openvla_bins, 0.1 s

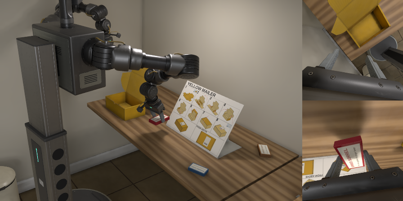R 42 99 1703, 27 73 63, -70 -30 64, 57. L -267 -281 1962, 14 89 43, -24 46 -86, 75. Base. Camera 887, 3 -91 -41

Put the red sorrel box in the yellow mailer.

117 118 141 129 110 120 125 128 128 128 128 128 128 174 128 128 128
